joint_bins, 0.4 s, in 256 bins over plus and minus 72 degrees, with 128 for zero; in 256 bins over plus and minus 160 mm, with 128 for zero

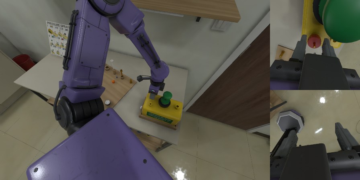R joints 153 6 -54 79 48 -96 -26, 416 -569 465, 0 0 -100, 0 -100 0, 94. L joints 145 21 10 123 -38 -36 -14, 414 241 178, 0 0 -100, -89 -46 0, 40. Torso joints 822. Base. Head 48 56. Camera 98 53 746, 37 42 -83, 74 -67 0

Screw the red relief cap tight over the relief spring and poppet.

128 128 128 128 128 128 128 255 130 109 120 128 163 139 179 108 128 128 128 128 128 128
